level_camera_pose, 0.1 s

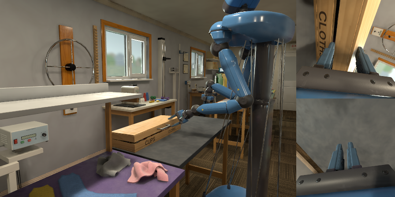R 501 293 1719, -13 98 16, 60 21 -77, 13. L 179 354 1481, -72 50 49, -41 -87 28, 51. Base. Camera 441, 0 12 99, 100 1 0
R625573680487598516560521423013 L545589620428550549459413528051 B500500500

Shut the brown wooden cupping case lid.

L546591619430553548457415530042
